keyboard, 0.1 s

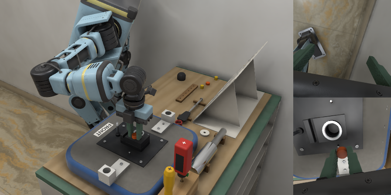R -40 652 790, 0 100 0, 88 0 -47, 21. L -214 1308 1720, -4 100 9, 56 -6 83, 110. Base. Camera 1648, 0 54 84, 100 0 0

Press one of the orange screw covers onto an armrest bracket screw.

R> a12 f9 s15 e2 x21
